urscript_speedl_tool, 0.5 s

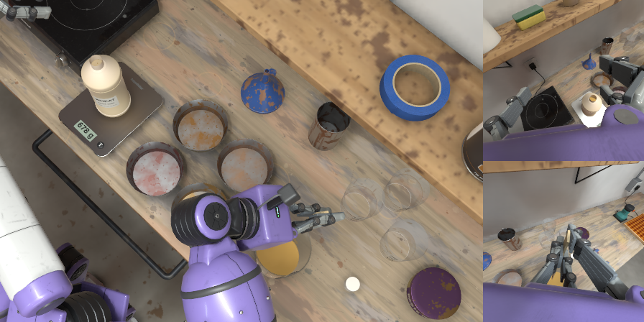R 177 899 199, 81 56 15, 16 3 -99, 2. L -325 837 634, 78 53 32, 38 0 -92, 128. Camera 2148, 4 95 31, 100 -4 0

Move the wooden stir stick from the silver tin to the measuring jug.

speedl(in_tool([-0.006, 0.018, -0.008, -0.03, -0.03, -0.02]), a=5) # right
rq_move(255) # right
speedl(in_tool([0.000, 0.000, 0.000, 0.00, 0.00, 0.00]), a=5) # left
rq_move(0) # left
